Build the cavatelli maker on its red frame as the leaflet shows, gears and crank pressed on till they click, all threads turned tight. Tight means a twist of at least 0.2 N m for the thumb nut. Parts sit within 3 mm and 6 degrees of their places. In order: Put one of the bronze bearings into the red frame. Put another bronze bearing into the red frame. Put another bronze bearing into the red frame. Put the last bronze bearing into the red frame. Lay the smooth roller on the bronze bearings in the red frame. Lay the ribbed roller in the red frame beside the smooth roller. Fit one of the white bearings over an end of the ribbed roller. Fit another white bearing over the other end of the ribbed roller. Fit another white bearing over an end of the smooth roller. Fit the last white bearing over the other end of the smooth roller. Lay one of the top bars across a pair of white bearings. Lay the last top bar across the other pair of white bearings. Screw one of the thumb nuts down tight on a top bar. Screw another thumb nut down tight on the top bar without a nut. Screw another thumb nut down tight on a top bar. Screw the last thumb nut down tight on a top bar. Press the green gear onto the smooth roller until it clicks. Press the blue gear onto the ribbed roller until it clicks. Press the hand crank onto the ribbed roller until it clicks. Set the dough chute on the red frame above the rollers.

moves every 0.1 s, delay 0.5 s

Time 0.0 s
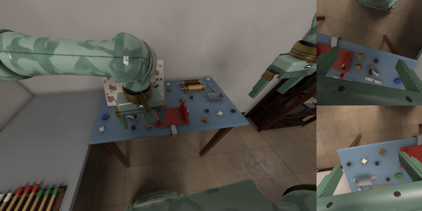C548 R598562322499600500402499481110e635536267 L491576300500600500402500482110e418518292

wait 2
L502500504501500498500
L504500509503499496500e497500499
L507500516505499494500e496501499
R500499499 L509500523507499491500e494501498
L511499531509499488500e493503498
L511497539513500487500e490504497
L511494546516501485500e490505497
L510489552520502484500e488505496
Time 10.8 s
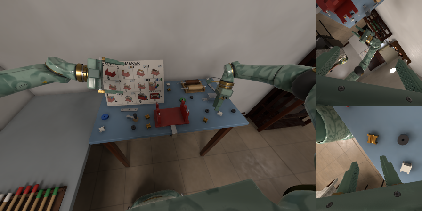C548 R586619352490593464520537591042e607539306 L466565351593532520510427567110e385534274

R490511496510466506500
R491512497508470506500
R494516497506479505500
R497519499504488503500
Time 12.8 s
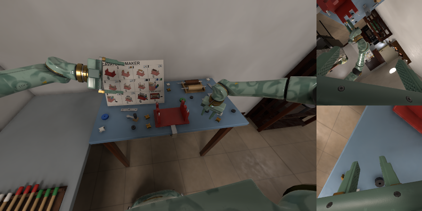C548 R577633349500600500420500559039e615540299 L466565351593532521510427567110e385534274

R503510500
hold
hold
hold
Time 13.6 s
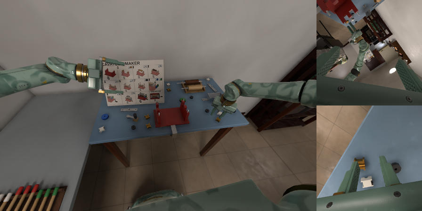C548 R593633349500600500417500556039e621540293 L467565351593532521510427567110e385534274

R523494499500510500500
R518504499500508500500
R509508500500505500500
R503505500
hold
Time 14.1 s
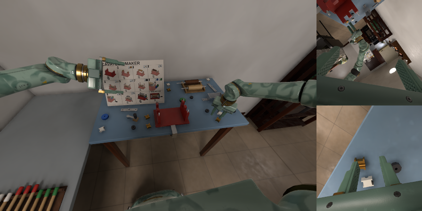C548 R594633349500600500418500558039e621540292 L467565351593532521510427567110e386534274

hold
hold
hold
R500513500
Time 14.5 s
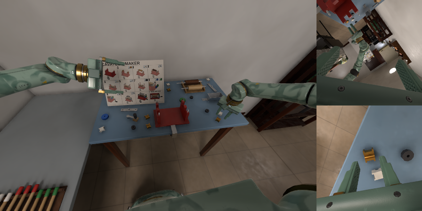C548 R601633349500600499426500567039e623541290 L467565351593532521510427567110e385534274

R500525499
R500525499
R500517500501501500500
R500509500e496502505
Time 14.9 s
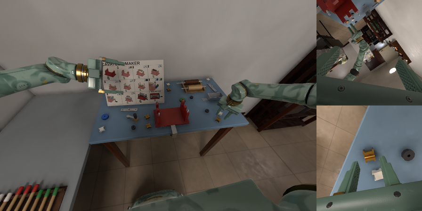C548 R601634349500600500426500567039e623541290 L467565351593532521510427567110e385534274

R500504499500500500461
hold
R500500500
hold
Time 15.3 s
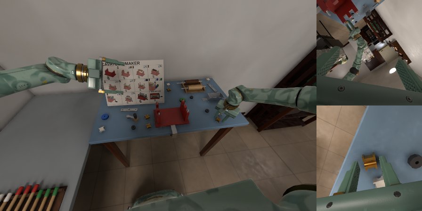C548 R601642349500600500426500567039e621544292 L467565351593532521510427567110e385534274

R499497500
R497485500501499500500
R492471500501497500500
R477463500500489500500
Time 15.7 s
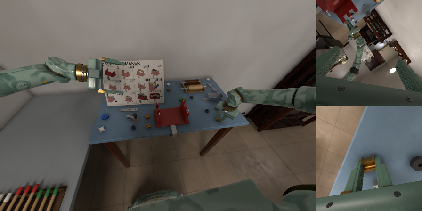C548 R601644349500600500426500567023e620545294 L467565351593532521510427567110e385533274

R461463501499481500500
R451465503499476500500
R448467503500475500500
R446469502500475500500
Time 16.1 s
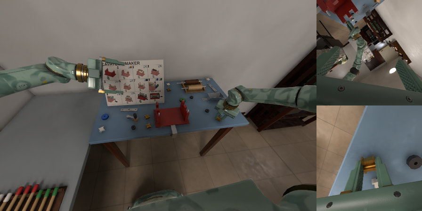C548 R600640349500600501425500567024e620544293 L467565351593532521510427567110e385533274

R445471502500475500500
R444474503500475500500
R445478503500476500500e469485523
R449488503500478500500
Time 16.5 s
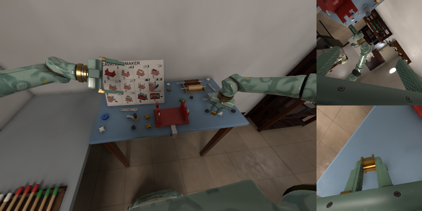C548 R584625350500600500410500543024e620537294 L467565351593532521510427567110e386533274

R457499502500483500500
R473511501500490501500
R489518500501495501500
R499513500
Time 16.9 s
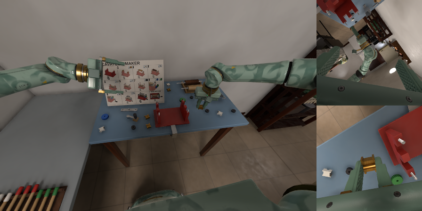C548 R560614351500600500400500508024e611532303 L467565351593532521510427567110e385533274

R500505499500500500500
hold
R500499499
R501499500
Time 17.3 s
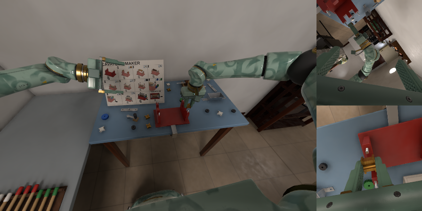C548 R545615352500600500401500486024e599530311 L467565351593532521510427567110e386533274

hold
R500500500499500499500
R500502501498500497500
R500504502497500496500
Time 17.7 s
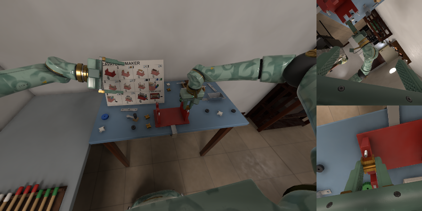C548 R545617352500600500401500486024e598532312 L467564351593532521510427567110e386533274

R500504502496501495500
R500504501
R500504500499500498500
R501504500
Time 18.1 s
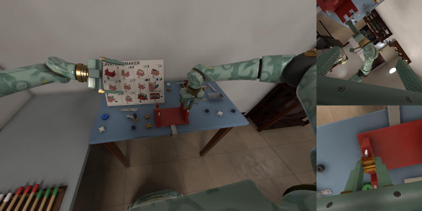C548 R545617353501600499401501486024e597532312 L467564351593532521510427567110e385533274

R502502501
R502501502
R502501503
R501501503502500501500
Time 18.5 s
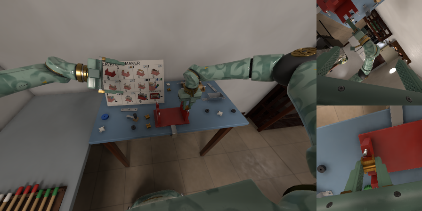C548 R545619353506600495401506486024e592532314 L467565351593532521510427567110e386533274

R501502502504500503500
R501504502504500503500
R501506502
R501505502
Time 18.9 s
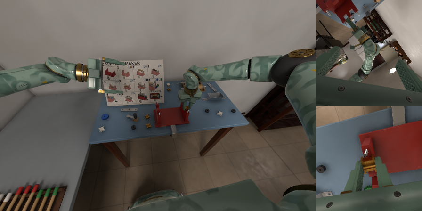C548 R545621354507600494401506486024e592533315 L467564351593532521510427567110e386533274

R501505501502500500500
R501506501502500501500
R501506501
R500505501
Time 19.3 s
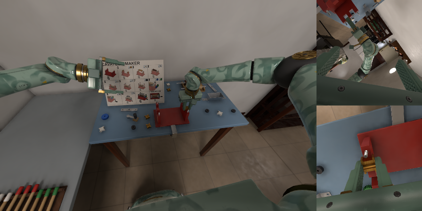C548 R545622354503600497401503486024e594534314 L467564351593532521510427567110e385533274

R500505501501500500500
R500506500502500501500
R500505500
R500503500
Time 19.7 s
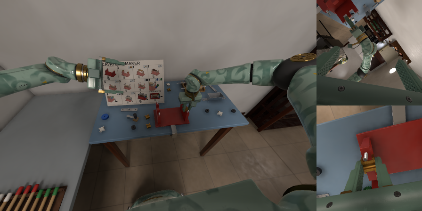C548 R545624354502600498401502487024e594535313 L467564351593532521510427567110e385533274

hold
hold
hold
R500500500500500500510 L493506489499504504500
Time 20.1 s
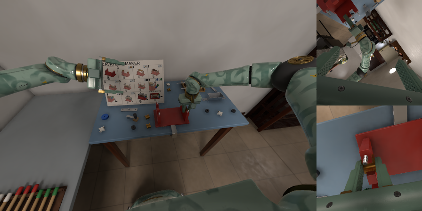C548 R545627354502600500401502487024e594537313 L467564351593532521510427567110e385533274

R500497500500500500508 L486513477499508508500
R499485500 L483516472499513512500
R495471502500499500500 L483517471498516516500
R479466507500495501500 L483517472499518519500
R460469511500492501503 L482517472500519519500
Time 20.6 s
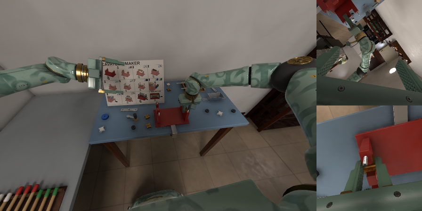C548 R545627354502600500401502487026e594537313 L466565350593532520511427567110e385533274

R448476509500490500500 L481517473501519519500
R442482503500489500506 L480517473503520519500
R440488497500489501500 L480517473504520520500
R440495492500489501500 L480517472506520520500
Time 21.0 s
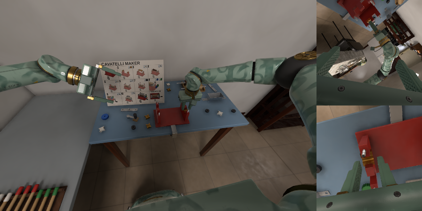C548 R543619355502600500401502485032e595534313 L459572339587550502537433564110e384529272

R443504485501490501500 L479517473507520520500
R447513478501492501500 L478517474508521519500
R454523471500495501500 L477517474510521518500e495488489
R464531468500498500503 L477516474512521518500e490494485
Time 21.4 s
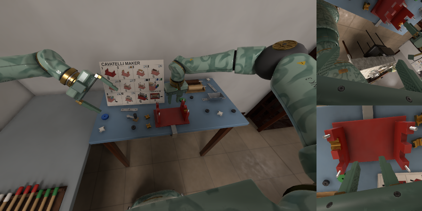C548 R521610358501600500404501471038e580530318 L450579328568571483569445547110e385522272

R475536468 L477516474513521517500e487500483
R486535472 L478516476514520516500e486501481
R494530481 L479515478514519514500e485503479
R498524489 L481513479513517512500e484508478
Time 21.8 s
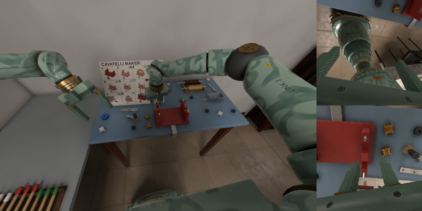C548 R498613351500600500409500458038e561532321 L441587317539589476592464517110e386516270

R500514496 L483512480509512508500e484512478
L486510483506507505500e486514480
L491506489e492511488
L497502496501501501500
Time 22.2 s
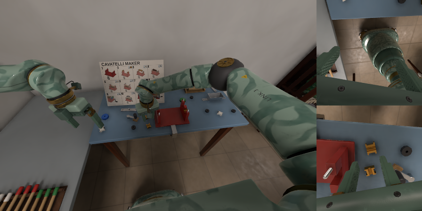C548 R488628338500600500410500457041e552541320 L430594307511599488598487483110e380515263

hold
hold
R500514501
R500527502
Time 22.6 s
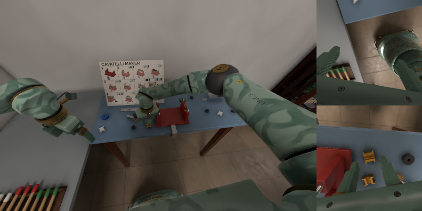C548 R488633337500600500409500457041e551545320 L424599299500600500594500467110e374519253

R500527501
R500518501
R500510500
R500509500500500501460
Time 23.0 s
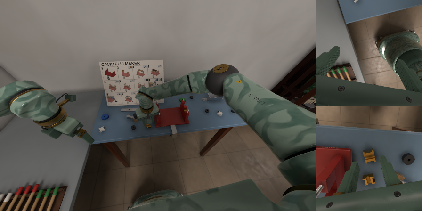C548 R488634337500600500409500458041e551545320 L423599299500600501594500467110e373520252

R500509499
hold
hold
R499507499
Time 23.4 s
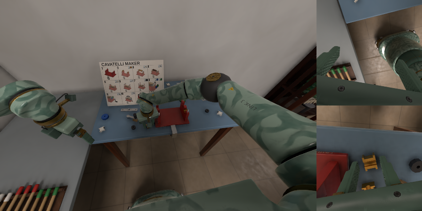C548 R488642338501600501409501458041e548551319 L423599299500600501594500467110e372521253

R497496497
R493482496
R489462496500503501500
R490450497500507500500
R502449506499509500500
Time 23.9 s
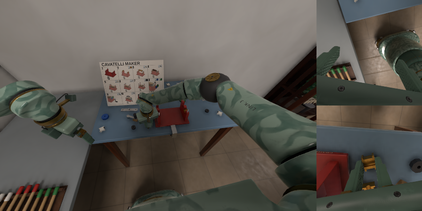C547 R488642338501600501409502458023e547551319 L423599299500600501594500467110e373521253

R518454516499511500500
R530460523499512500500
R536469525500511500500
R535486520500510500500
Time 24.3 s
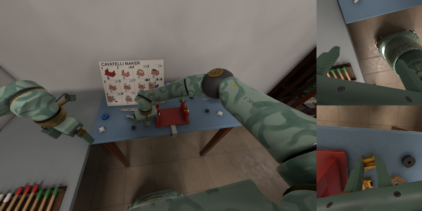C548 R485634336500600500409500459023e548546319 L423599299500600500594500467110e373520252

R531504514500508500500
R518516506500505499500
R507519501
R501512499
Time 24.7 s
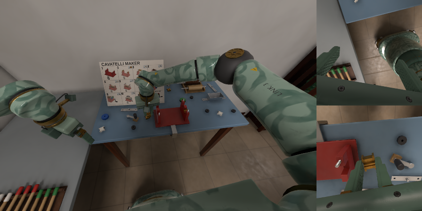C548 R491615342500600500403500474023e556534320 L423599299500600500594500467110e373520252

hold
hold
hold
hold
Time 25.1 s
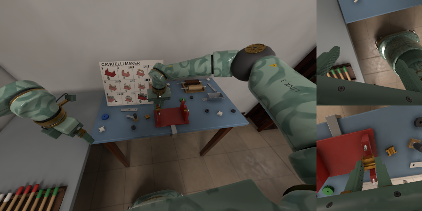C548 R503615348500600500401500485023e565533320 L423599299500600500594500467110e372520252

R500499500498500501500
R501499500495501502500
R501500500494501502500
R501502499
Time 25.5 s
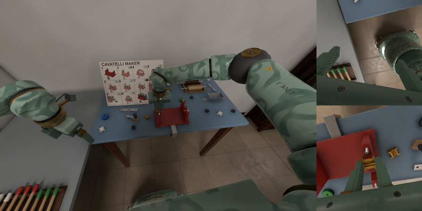C548 R503618348500600500401500486023e565535321 L423599299500600501594500467110e373520252

R500503500
R499503500
R498504501
R498505502
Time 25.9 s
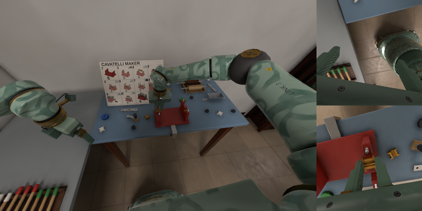C548 R503618349498600496401498487023e565535321 L423599299500600500594500467110e373520252

R499505501501500500500
R499507500503500499500
R500508500503499499500
R500510499502499499500
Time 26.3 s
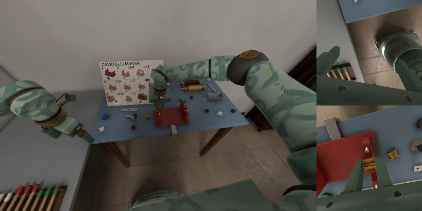C548 R503618349498600494401497487023e565536321 L423599299500600501594500467110e372520253

R500513499
R501515499
R501517499499500500500
R500501501
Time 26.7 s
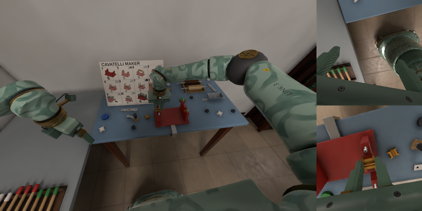C548 R503618349500600497401499487023e564536321 L423599299500600501594500467110e372521253

hold
hold
hold
hold
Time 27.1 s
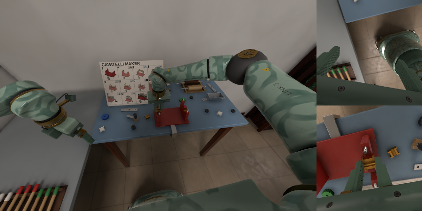C547 R503618350500600500401500487023e563536322 L423599300500600501594500467110e372521253

hold
R501496498
R502493497501499500500
R502493498
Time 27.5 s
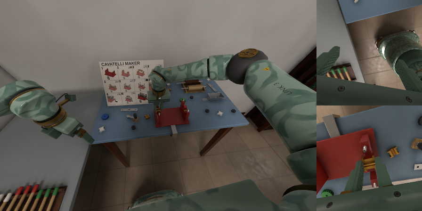C548 R503618349501600498401500487023e563535321 L423599299500600500594500467110e373520252

R501497498
hold
hold
hold
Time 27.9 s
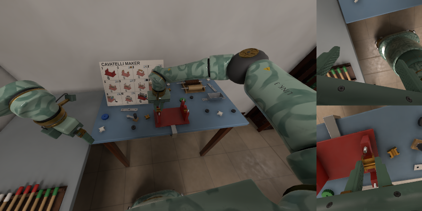C548 R503617349501600498401500487023e564535321 L423599299500600500594500467110e373520252

R500501500497500501500
R501503500494500502500
R501505500493500503500
R501505500495500502500
R501505499
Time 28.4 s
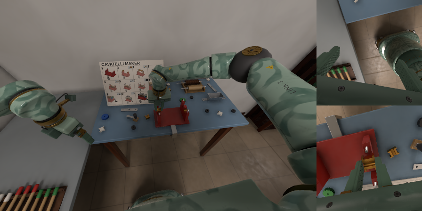C548 R503616348501600499401500486023e565534321 L423599299500600500594500467110e373520252

R500504499
R499505500
R498506501
R498506502
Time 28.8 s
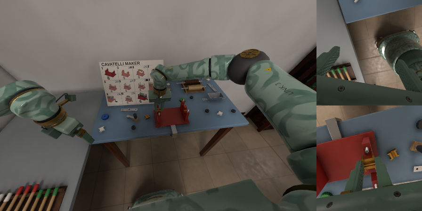C548 R503617348498600492401497486023e565536321 L423599299500600500594500467110e373520252

R498507501501500499500
R499508500503500498500
R500510499503500499500
R500513499
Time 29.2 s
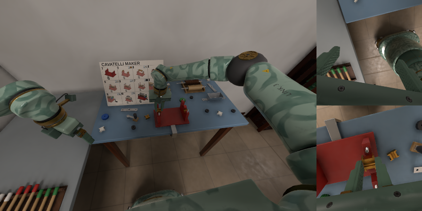C548 R503618349498600490401496486023e564537321 L423599299500600501594500467110e372520253

R501515499500499500500
R501517499500499500500
R500501501499500501500
R500500501498500501500
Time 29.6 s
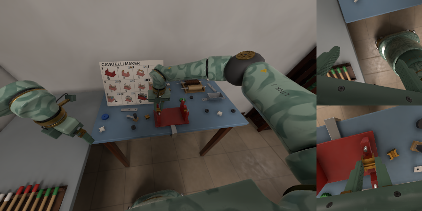C548 R503618350500600493401499487023e562537321 L423599299500600501594500467110e372521253

hold
hold
hold
hold
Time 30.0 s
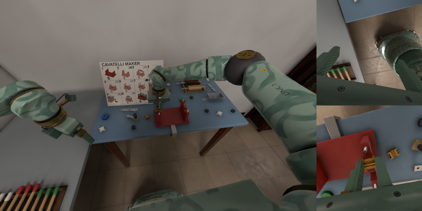C547 R503618350500600496401500486023e563536322 L423599300500600501594500467110e373521253

R500501500
hold
R500502499
hold
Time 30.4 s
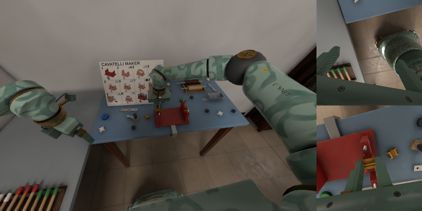C548 R503618349500600494401499486023e563536321 L423599299500600501594500467110e373520252

R501502500499500500500
R500502499
hold
R500503500
R501502500
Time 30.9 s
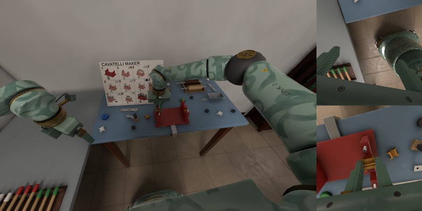C548 R503618349500600495401499487023e563536321 L423599299500600501594500467110e373520252

R502502499
R501502499
R501503498
hold
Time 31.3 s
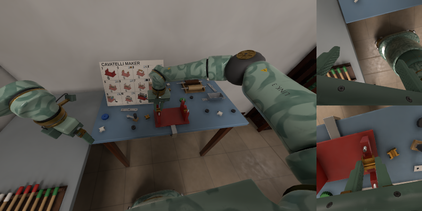C548 R502618349500600494401499487023e563536321 L423599299500600501594500467110e373520252

R501502497
R500502498
R499502499
hold
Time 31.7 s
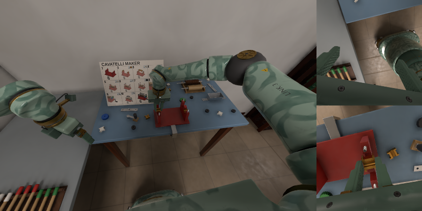C548 R503618349500600494401499486023e563536321 L423599299500600500594500467110e373520252

R498502500
R498502502
hold
R499502502
